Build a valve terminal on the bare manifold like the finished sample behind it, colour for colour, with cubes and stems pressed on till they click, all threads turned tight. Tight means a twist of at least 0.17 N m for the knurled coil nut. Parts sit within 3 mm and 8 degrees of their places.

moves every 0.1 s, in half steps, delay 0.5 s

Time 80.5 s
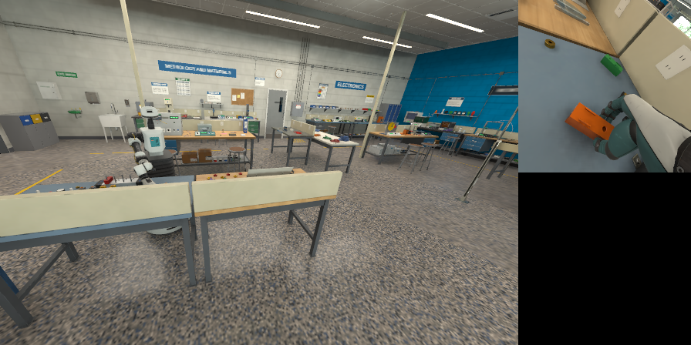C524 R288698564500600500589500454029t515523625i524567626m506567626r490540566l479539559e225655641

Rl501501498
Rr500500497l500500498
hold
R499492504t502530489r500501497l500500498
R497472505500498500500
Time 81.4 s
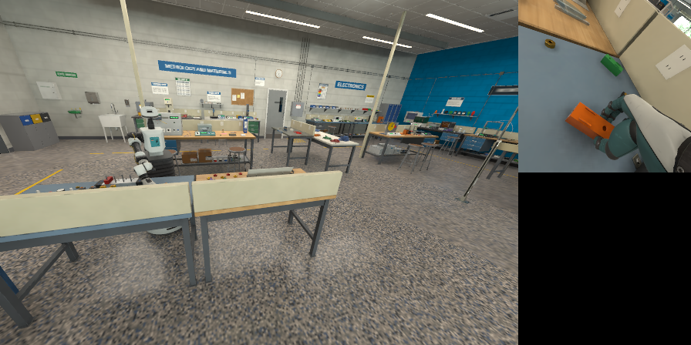C524 R288698564500600500589500454026t515526624i524567625m506567625r490540559l479540554e225655641

R418452554500470500500r500501499l500501499
R414458557502468502500
R414460555502468502500
R414460555502468502500
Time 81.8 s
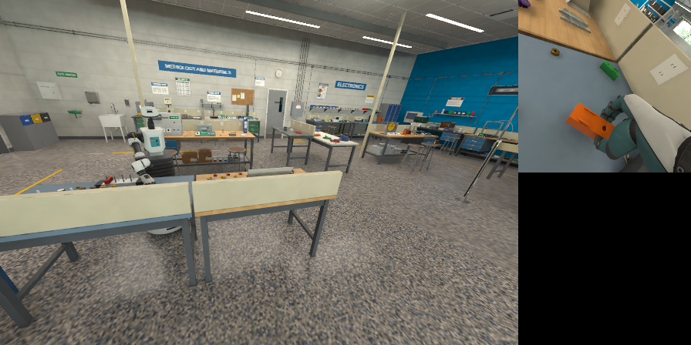C524 R284688566500600500591500459026t515526624i524567625m506567625r490542557l479541552e224657641

R412460556502468502500
R414458555502468500500
R414458555502468500500
R414458555502468502500
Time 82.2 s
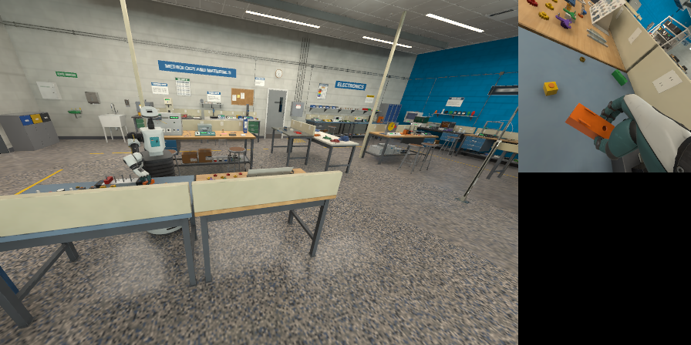C524 R267679577500600499598500479026t515526624i524567625m506567625r490542556l478542551e213668642

R414460555502468502500
R418462554502470500500
R423462551502472500500
R439468542502478502500
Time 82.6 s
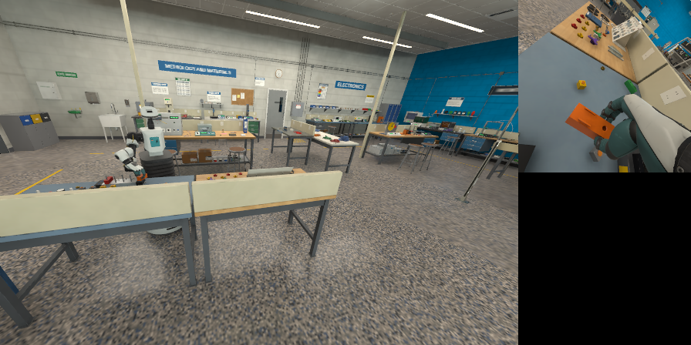C524 R251673586500600499600500498026t515526624i524567625m506567625r490542556l478542551e196673638

R458476532504484501500
R479486519
R493492508502498500500
hold
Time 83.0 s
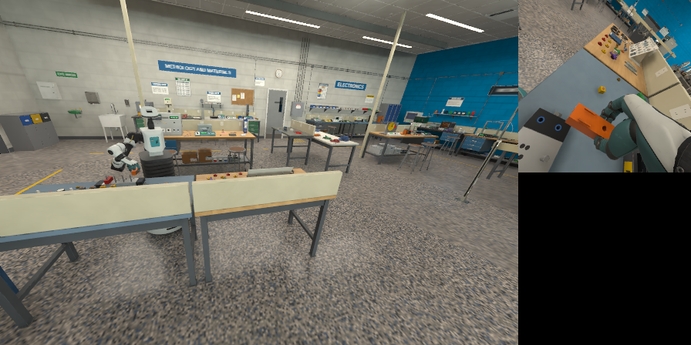C524 R231664598500600498597500523026t515526624i524567625m506567625r490542556l478542551e171670633

hold
hold
hold
hold
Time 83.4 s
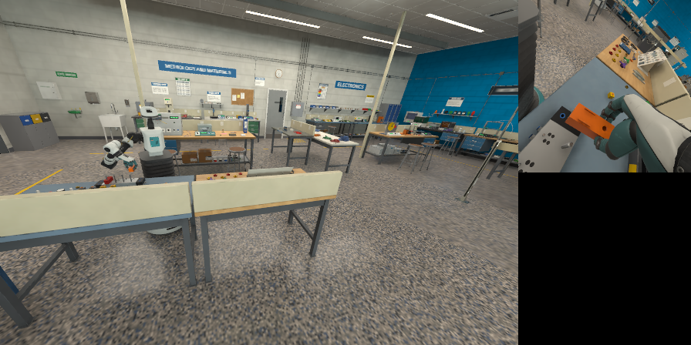C524 R224661603500600500595501532026t515526624i524567625m506567625r490542556l478542551e154662630

R502496502
hold
R500496502
R500496502
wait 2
